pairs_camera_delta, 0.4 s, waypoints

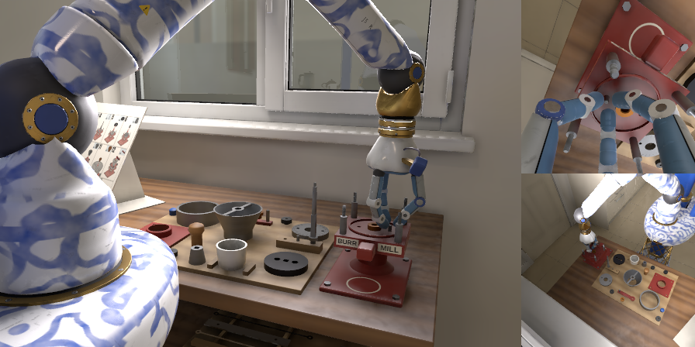R 226 81 757, 0 97 23, -91 -10 39, 12, tips 0 -14 146, 12 7 146, -12 7 146. Camera 352, 0 -97 -23

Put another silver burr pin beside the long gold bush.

position x=-50 y=-44 z=+4 rotation rx=+0.7 ry=+21.4 rz=+2.8 grip=+2 thumb thumb_x=+0 thumb_y=+0 thumb_z=+0 index index_x=+1 index_y=+1 index_z=+1 middle middle_x=-1 middle_y=+1 middle_z=+0
